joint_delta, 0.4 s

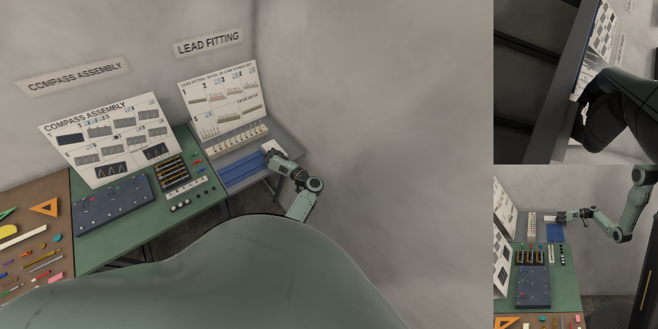R joints 22 7 89 83 -76 -155, 659 20 831, 93 28 -24, -24 95 18, 0, tips 21 49 128, 26 63 130, 8 53 82, -13 48 73. Torso joints 563. Base. Head 14 56. Camera 99 17 1531, 54 14 -83, 25 -97 0

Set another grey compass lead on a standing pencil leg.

R473513575433498641500t501502499i500498500m500500497r500502498 B500500500
